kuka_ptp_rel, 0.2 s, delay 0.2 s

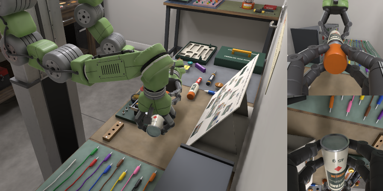R joints -1 -1 73 39 75 -149 -128, 533 -131 1039, -6 22 -97, -96 -26 0, 36, tips 19 -26 146, 18 26 146, -18 27 146, -18 -27 146. L joints 12 -17 43 57 126 -106 26, 491 28 1035, 25 -97 3, -97 -25 0, 17, tips 19 16 145, 18 -17 145, -18 -17 145, -18 18 145. Torso joints 812. Base. Camera 791 -670 1551, -41 72 -56, 87 49 1

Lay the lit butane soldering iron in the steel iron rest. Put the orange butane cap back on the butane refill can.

R: PTP_REL {A1 0.01, A2 0.07, A3 -0.07, A4 -0.02, A5 -0.02, A6 0.02, A7 -0.03}
R: GRIP(21.2)
R: SET_index({index_x 1.0, index_y -0.2, index_z 1.4})
R: SET_middle({middle_x 1.0, middle_y 0.0, middle_z -0.2})
R: SET_ring({ring_x 1.0, ring_y -0.3, ring_z -1.0})
L: PTP_REL {A1 -1.62, A2 0.32, A3 -0.24, A4 -0.04, A5 -0.81, A6 2.19, A7 -1.02}
L: GRIP(3.5)
